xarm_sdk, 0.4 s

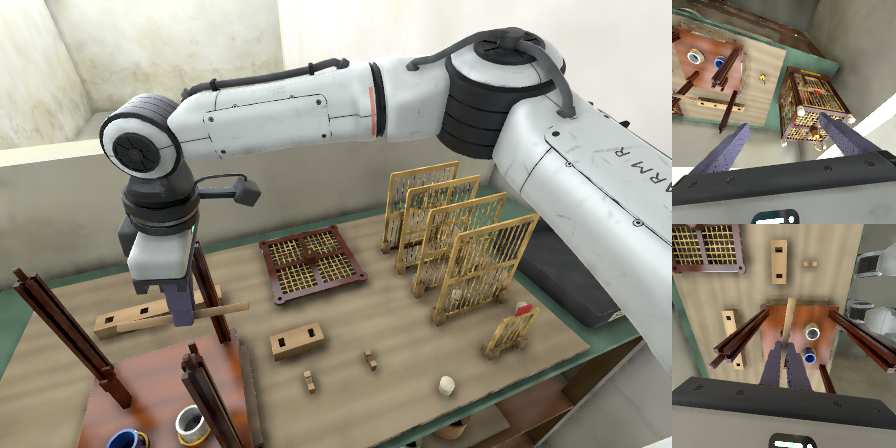R 489 39 226, 9 15 -98, -98 21 -5, 11. L 341 383 430, 47 18 -86, -35 94 0, 128. Base. Head -25 37. Camera 149 -37 588, 72 -34 -60, -42 -91 0
right.set_servo_cartesian([489.0, 39.0, 226.2, -176.9, 9.7, -101.7])
right.set_gripper_position(70)
left.set_servo_cartesian([340.7, 382.7, 430.1, 179.8, 30.1, -159.7])
left.set_gripper_position(850)
base.move(0.0, 0.0, 0.0)
head.move(-24.9, 37.0)

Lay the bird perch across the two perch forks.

right.set_servo_cartesian([497.2, 105.0, 181.1, -176.0, 10.0, -94.7])
right.set_gripper_position(0)
left.set_servo_cartesian([340.7, 382.9, 429.9, 179.9, 30.1, -159.7])
